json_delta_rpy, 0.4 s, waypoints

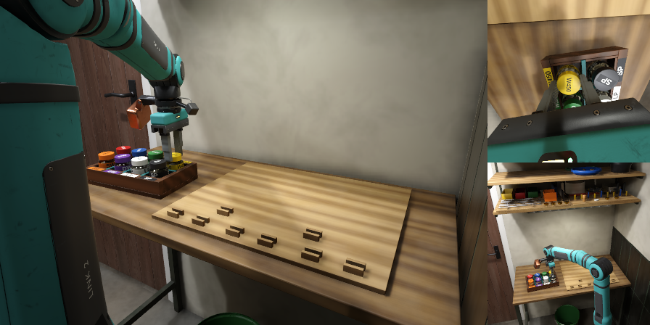R 589 267 82, 0 0 -100, -99 -10 0, 41. Camera -65 -295 331, 84 44 -31, 46 -89 -2

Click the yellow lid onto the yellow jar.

{"arm": {"position": {"x": -0.4, "y": 0.0, "z": 7.7}, "rotation": {"roll": -0.1, "pitch": 0.0, "yaw": 0.0}, "grip": 0.29}}
